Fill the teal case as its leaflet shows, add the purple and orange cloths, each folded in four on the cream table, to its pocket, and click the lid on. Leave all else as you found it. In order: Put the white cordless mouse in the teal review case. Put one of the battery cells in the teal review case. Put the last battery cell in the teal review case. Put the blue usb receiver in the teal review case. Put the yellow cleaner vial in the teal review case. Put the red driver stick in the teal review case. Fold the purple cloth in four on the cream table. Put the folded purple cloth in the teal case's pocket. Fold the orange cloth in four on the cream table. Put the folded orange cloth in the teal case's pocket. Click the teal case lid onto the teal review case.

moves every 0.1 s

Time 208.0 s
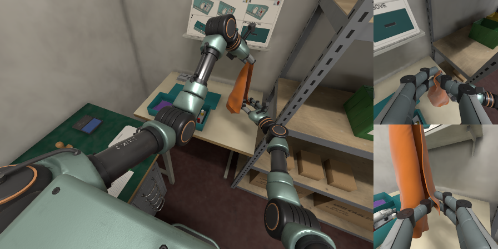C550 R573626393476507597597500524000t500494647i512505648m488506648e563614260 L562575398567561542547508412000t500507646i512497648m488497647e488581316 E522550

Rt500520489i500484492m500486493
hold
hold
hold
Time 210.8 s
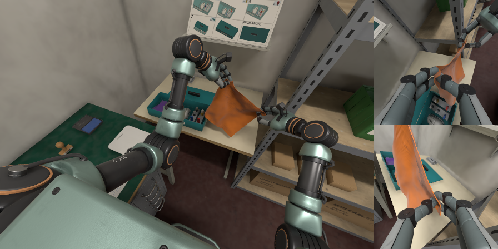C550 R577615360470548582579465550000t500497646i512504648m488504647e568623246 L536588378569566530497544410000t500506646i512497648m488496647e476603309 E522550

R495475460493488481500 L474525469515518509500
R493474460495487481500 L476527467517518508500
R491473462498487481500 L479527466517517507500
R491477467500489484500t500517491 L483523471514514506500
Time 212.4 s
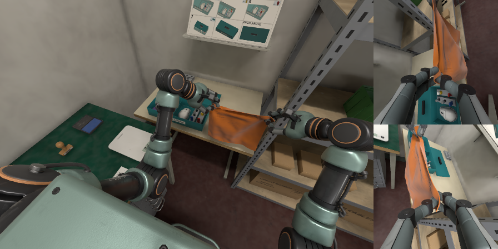C550 R573602340471562573551445566000t500497645i512504648m488505647e570623245 L525602361568567529464565434000t500506646i512498647m488496647e466620292 E522550

hold
hold
hold
hold
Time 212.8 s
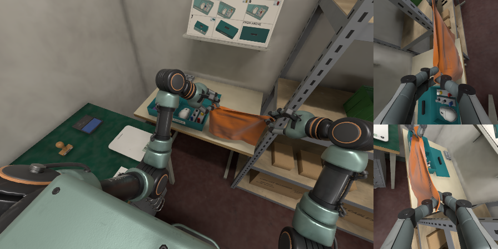C550 R573602340471562573551445566000t500497645i512504648m488505647e570623245 L525602361568567529464565434000t500506646i512498647m488496647e466620292 E522550

hold
hold
hold
hold
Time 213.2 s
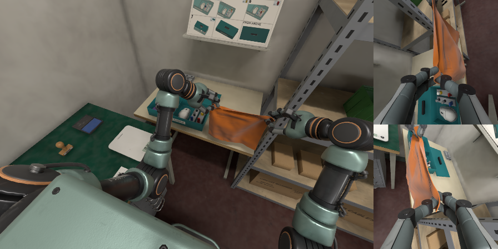C550 R573602340471562573551445566000t500497645i512504648m488505647e570623245 L525602361568567529464565434000t500506646i512498647m488496647e466620292 E522550

hold
hold
hold
hold
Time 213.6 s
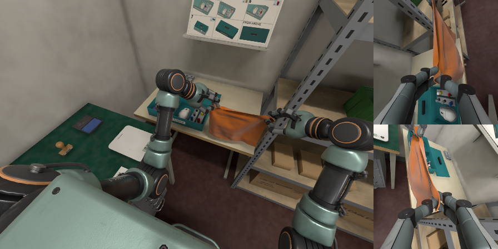C550 R573602340471562573551445566000t500497645i512504648m488505647e570623245 L525602361568567529464565434000t500506646i512498647m488496647e466620292 E522550

hold
R495505492496500497500 L496508492498501502500
R491512485491501494500 L493517484496502503500
R488520482487500494500 L491528480491503506500
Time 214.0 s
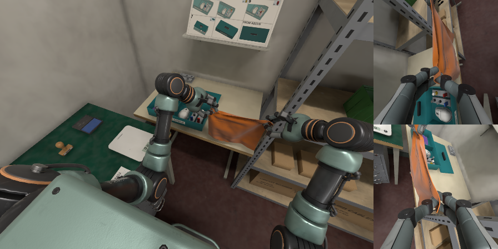C550 R571606336475569568548448570000t500497645i512504648m488505647e565623246 L523607357567570525461562432000t500506646i512498647m488496647e465621289 E522550

R489527484486499497500 L492533483489503508500
R494536491487498499500 L496540491490503506500
R500540501489498500500 L501542500495502504500
R506538514487499499500 L506539512498501504500
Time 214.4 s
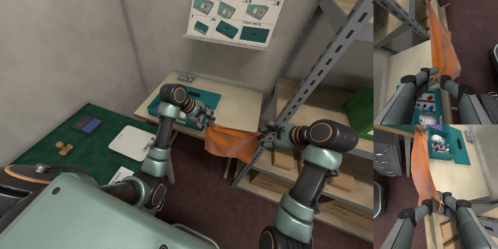C550 R569621334475580554546461580000t500497645i512504648m488505647e558624246 L522624355561578514453550427000t500506646i512498647m488496647e464624286 E522550

R510532526483499496500 L511533523499500505500
R514522537482500491500 L516523534499499508500
R515515543483501489500 L518514540499499511500
R516508544488501488500 L518506541499500509500
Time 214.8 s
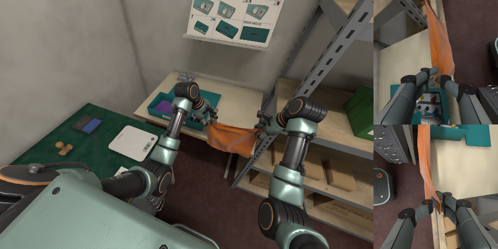C550 R575631349485593532542477587000t500497645i512504648m488505647e559615261 L529634369551585512448542426000t500506646i512498648m488496647e469618292 E522550

R517504544493501488500 L518503540500500505500
R517505542498502487500 L517504539
R517508542503503486500 L517506540
R517513541508502488500 L516511539503499501500
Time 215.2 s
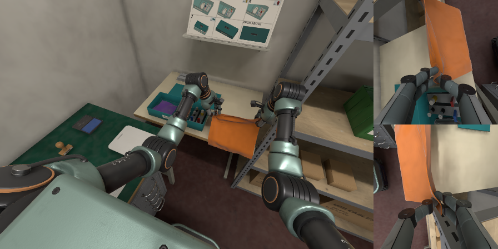C550 R583635367503595530540471587000t500497645i512504648m488505647e561601274 L536637386549586512447541426000t500506646i512498648m488496647e474606307 E522550

R517517539513502491500 L517515538506498502500
R517520536516501492500 L517518535511496502500
R517522533519501492500 L516520532516495501500
R515522531520501492500 L514521529518496498500
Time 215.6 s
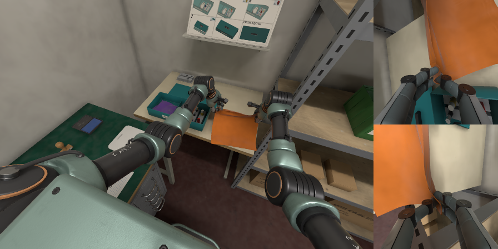C550 R590643383513586550536449578000t500497645i512504648m488504647e562598276 L543645401546584528449551431000t500506646i512498648m488496647e478595314 E522550

R514521528518502493500 L512520527518496495500
R511518525516501494500 L510516524516497494500
R509513519512501495500 L507513518513498495500
R505506509507501497500 L503505510508498497500
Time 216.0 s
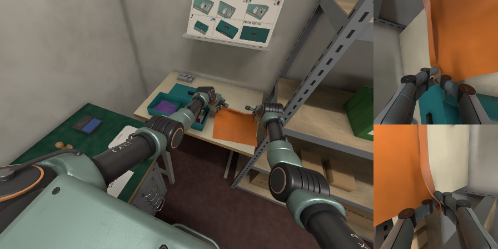C550 R594651393521574564532433567000t500497645i512504648m488504647e564595278 L548652411550574545455567441000t500506646i512498647m488496647e479591316 E522550

R502500502m500488494 L499501502
R500498497502500500500
hold
R500499497
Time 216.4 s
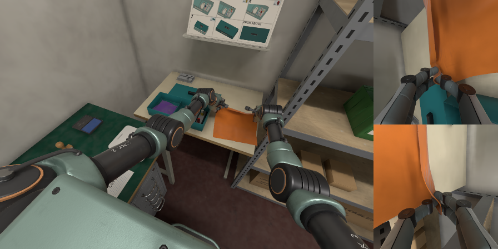C550 R594651393521572566532431565000t500497645i512504648m488504647e564595278 L548652411550573547456568441000t500506646i512498647m488496647e479590316 E522550

hold
hold
hold
hold
R499497498 L499492500
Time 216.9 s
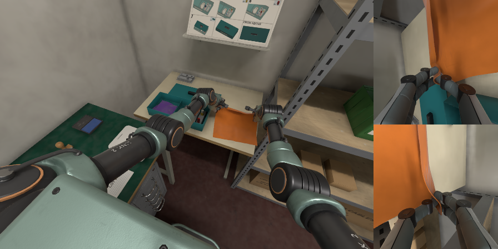C550 R594651393521572566532431565000t500497645i512504648m488504647e564595278 L548652411550573547456568441000t500506646i512498647m488496647e479590316 E522550

R498496499 L498486502
R497495500 L498480504
R497495500 L498481503
R497496500 L498481503
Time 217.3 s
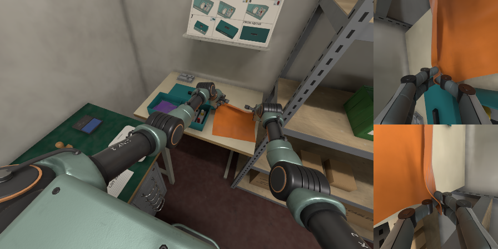C550 R594649394521572566532431565000t500497645i512504648m488504647e564594278 L547645414550573547456568441000t500506646i512498647m488496647e479588317 E522550

R497496499 L498484502
L498489500
hold
hold
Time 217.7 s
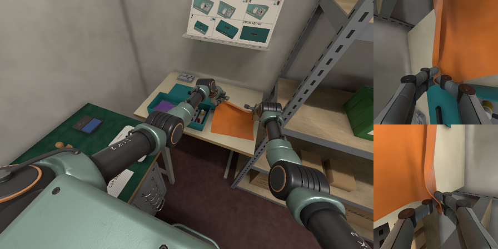C550 R593649395521572566532431565000t500497645i512504648m488504647e564594279 L547642415550573547456568441000t500506646i512498647m488496647e479588318 E522550

hold
hold
R499498494497500499500 L498500493501502504500
R497498490493500497500 L496501487502505509500
R496498487491500497500 L495503482502506513500
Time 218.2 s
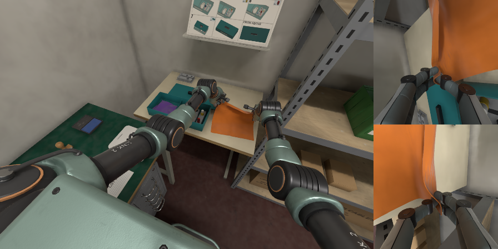C550 R592649392523576561530435570000t500497645i512504648m488504647e563594279 L546643412546576546448565444000t500506646i512498648m488496647e480590316 E522550

R496498486490499498500 L494504480503507515500
R496499485490498499500 L495505480502507515500
R496499485490498500500 L494506480501507516500
R496501484490498501500 L494507479499508516500
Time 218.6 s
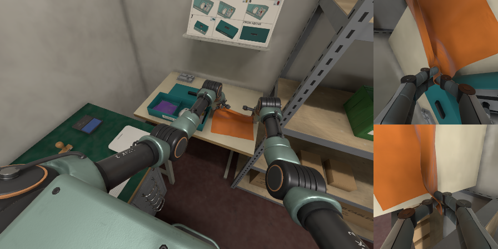C550 R591649388522583552528444578000t500497645i512504648m488505647e562593279 L544645405535583544432555451000t500506646i512498648m488495647e482595311 E522550

R496502484489498502500 L494509478497509515500
R496504483489498503500 L493511478495510513500
R497505483490497503500 L493513478494511512500
R496508484491497503500 L493514479492510510500
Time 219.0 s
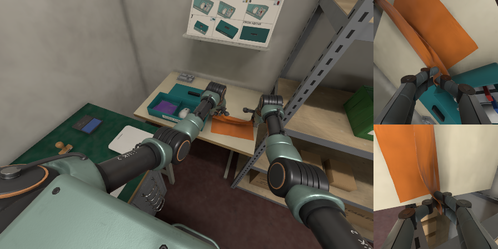C550 R589652380516591538527459587000t500498645i512504648m488505647e563592280 L541652395523592533415535461000t500505645i512498647m488495648e484596309 E522550

R496512484492498503500 L493515479491510509500
R497516485493498502500 L493517480491509507500
R496519485494498502500 L492521480491508506500
R496519486495499501500 L493520482494506504500
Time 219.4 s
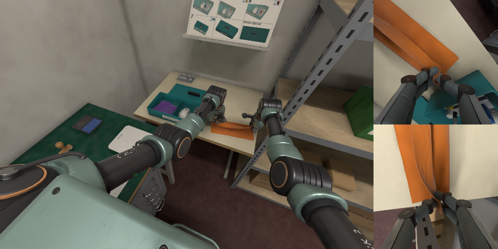C550 R587660375512595529526468591000t500498645i512504648m488505647e564591280 L539660387517597518408522468000t500505645i512498647m488494648e485594310 E522550

R496519486497499501500 L494519484497504503500
R497517487 L495518485
R498514488 L496514489
R499507493 L498508493500500500500
